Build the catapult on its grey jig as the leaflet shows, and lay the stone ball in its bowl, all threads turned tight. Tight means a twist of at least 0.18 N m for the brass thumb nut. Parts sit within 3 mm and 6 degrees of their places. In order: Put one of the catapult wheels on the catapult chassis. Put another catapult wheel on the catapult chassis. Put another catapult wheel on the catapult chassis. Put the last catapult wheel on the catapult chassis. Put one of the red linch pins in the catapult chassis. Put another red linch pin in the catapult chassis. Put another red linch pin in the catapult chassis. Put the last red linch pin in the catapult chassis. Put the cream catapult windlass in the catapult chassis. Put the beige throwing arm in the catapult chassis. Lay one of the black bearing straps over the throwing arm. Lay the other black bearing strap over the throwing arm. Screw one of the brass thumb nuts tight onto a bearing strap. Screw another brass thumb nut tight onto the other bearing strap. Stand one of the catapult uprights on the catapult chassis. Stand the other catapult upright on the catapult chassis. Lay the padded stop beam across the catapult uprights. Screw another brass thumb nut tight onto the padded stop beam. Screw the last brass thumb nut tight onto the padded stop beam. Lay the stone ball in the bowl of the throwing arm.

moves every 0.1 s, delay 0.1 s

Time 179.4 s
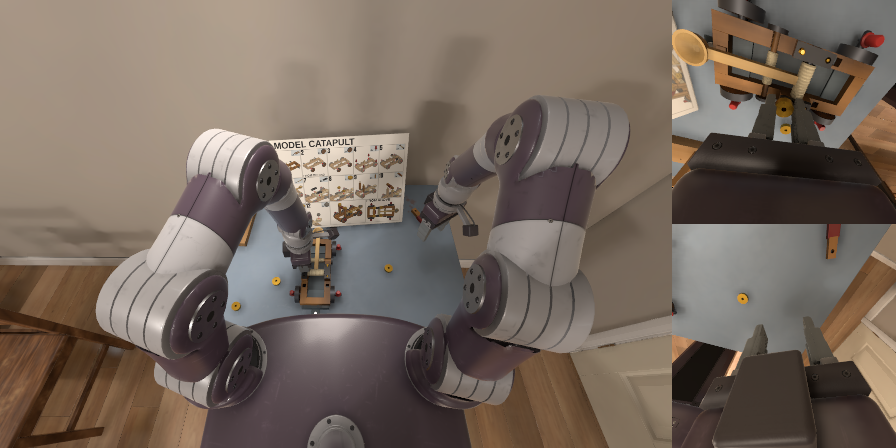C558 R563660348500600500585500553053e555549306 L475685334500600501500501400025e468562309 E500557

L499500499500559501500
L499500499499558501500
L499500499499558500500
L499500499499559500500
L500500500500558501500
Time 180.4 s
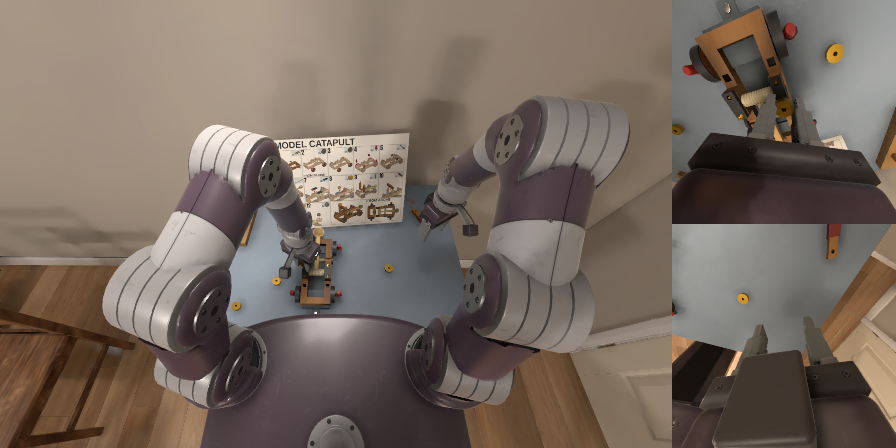C558 R564660348500600500585500553053e555549306 L475685334500600501418499557025e468562311 E500557

L500500499500558501500
L500500499500559500500
L500500499500559500500
L500500499500558500500
L500500499500558500500
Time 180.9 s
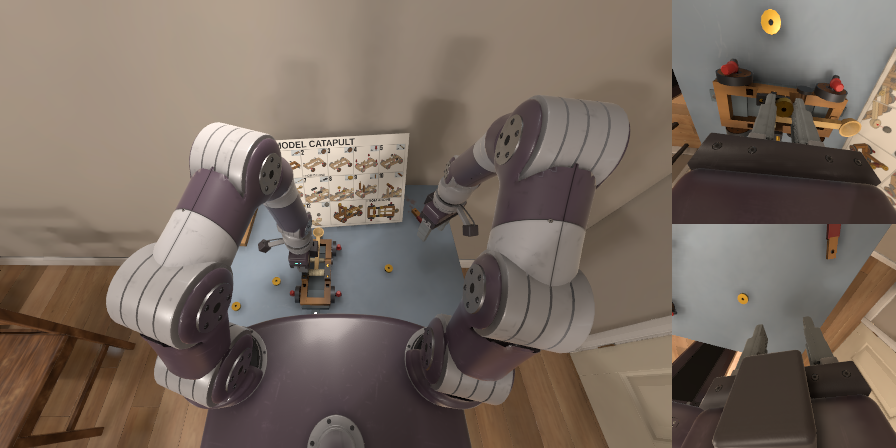C558 R564660348500600500585500553053e555549306 L475685333500600501514499599025e468561311 E500557

L500500499499558501500
L500500499499559501500
L500500499500558500500
L500500499500554500500
L500500499499547500500
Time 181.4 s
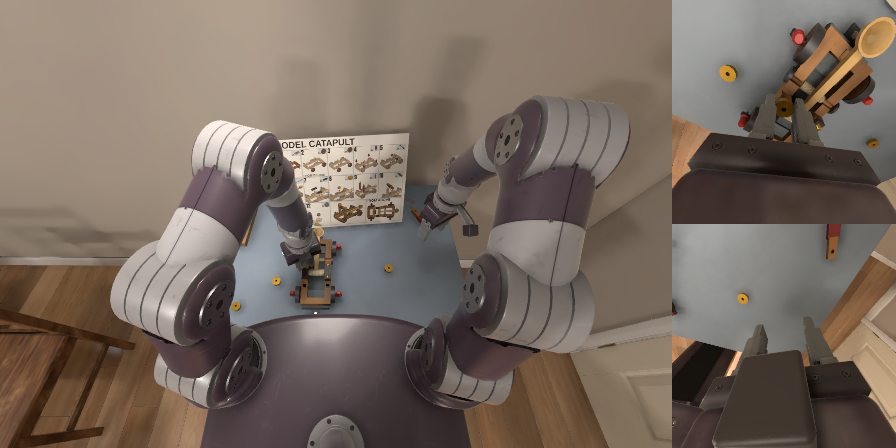C558 R564660348500600500585500553053e555549306 L475685334499600501594500533025e469561312 E500557

L500500499500528500500
hold
L499500499500501500500
hold
hold
